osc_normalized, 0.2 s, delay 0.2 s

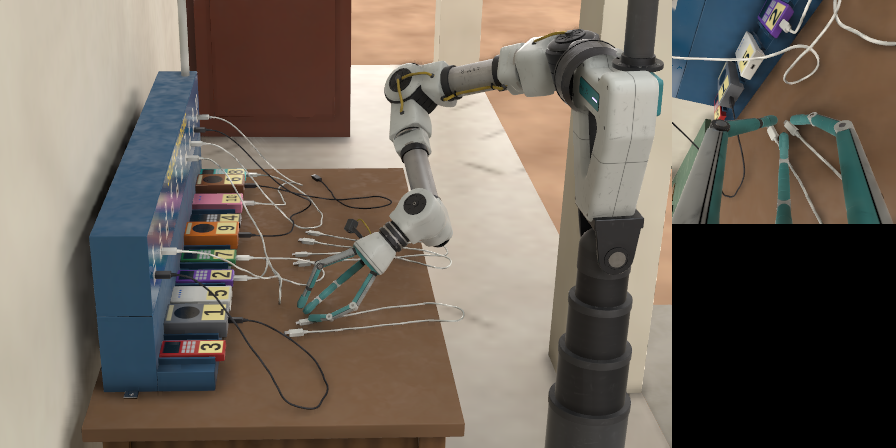R 568 -46 28, 77 19 -60, -58 -15 -80, 23, tips 0 -18 200, 16 9 200, -15 9 200. Base. Camera 664 1859 1052, -7 -91 -40, -100 8 0

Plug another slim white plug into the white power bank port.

[-0.003, 0.003, -0.013, 0.000, 0.000, 0.000, 0.73, 0.000, 0.000, 0.000, 0.000, 0.000, 0.000, 0.000, 0.000, 0.000, 0.000, 0.000, 0.000]
